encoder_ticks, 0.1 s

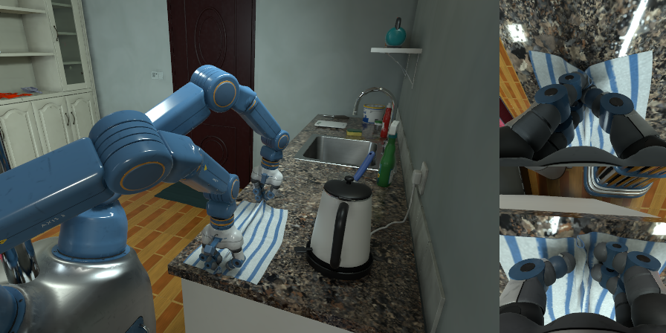R joints -47 77 24 81 -45 53 -87, 262 307 19, 0 0 -100, -100 0 0, 18, tips 0 -20 112, 15 21 114, -15 21 114. L joints 37 37 -35 82 4 52 116, 253 640 59, -16 0 -99, 99 0 -16, 0, tips 0 8 116, 17 -6 119, -17 -6 119. Torso joints 249. Camera 571 -297 551, -34 87 -36, 93 37 2
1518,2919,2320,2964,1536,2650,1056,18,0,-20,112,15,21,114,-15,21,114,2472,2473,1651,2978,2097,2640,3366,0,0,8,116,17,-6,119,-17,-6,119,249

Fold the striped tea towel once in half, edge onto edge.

1518,2925,2318,2961,1534,2648,1056,7,0,-15,110,15,15,112,-15,15,112,2472,2474,1652,2977,2097,2641,3366,0,0,-9,104,15,6,112,-15,6,111,249
